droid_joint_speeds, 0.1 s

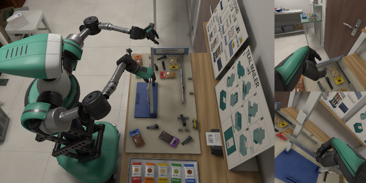R joints 122 -1 -108 88 -107 71 -88, 511 139 1010, 9 -1 -100, 100 4 8, 1, tips 16 38 125, 24 54 125, 7 53 126, -10 43 56, -22 42 51. L joints 65 74 -49 110 36 -93 127, 557 453 1033, 58 -1 -82, -1 -100 0, 22, tips 15 -21 124, 15 -73 126, 6 -43 74, -10 -40 66, -21 -39 60. Torso joints 240. Base. Camera 575 -680 2079, -10 57 -82, 100 6 -7

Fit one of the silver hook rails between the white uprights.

[-0.05, -0.01, -0.05, -0.04, -0.07, -0.09, -0.03, 1.00, -0.005, -0.013, 0.008, 0.000, 0.000, 0.000, 0.000, 0.000, 0.000, 0.000, 0.000, 0.000, 0.000, 0.000, 0.000, 0.00, 0.00, 0.00, 0.00, 0.00, 0.00, 0.00, 0.77, 0.000, 0.000, 0.000, 0.000, 0.000, 0.000, 0.000, 0.000, 0.000, 0.000, 0.000, 0.000, 0.000, 0.000, 0.000, 0.000, 0.000, 0.000, 0.00]
